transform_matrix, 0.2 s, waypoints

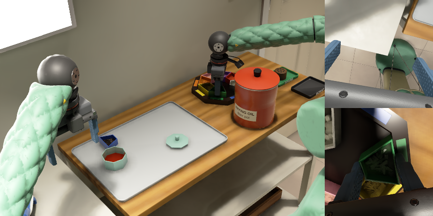R 803 -406 48, 0 0 -100, -57 82 0, 48. L 584 364 319, 0 0 -100, 0 -100 0, 110. Camera -181 707 982, 64 -52 -57, -66 -75 -5
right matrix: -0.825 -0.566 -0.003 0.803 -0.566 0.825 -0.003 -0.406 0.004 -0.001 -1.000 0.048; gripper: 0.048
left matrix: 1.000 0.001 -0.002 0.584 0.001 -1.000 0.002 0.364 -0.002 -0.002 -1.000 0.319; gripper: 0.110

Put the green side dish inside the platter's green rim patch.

right matrix: -0.824 -0.566 -0.002 0.803 -0.566 0.824 -0.002 -0.406 0.003 -0.001 -1.000 0.043; gripper: 0.042
left matrix: 1.000 0.001 -0.002 0.584 0.001 -1.000 0.003 0.364 -0.002 -0.003 -1.000 0.319
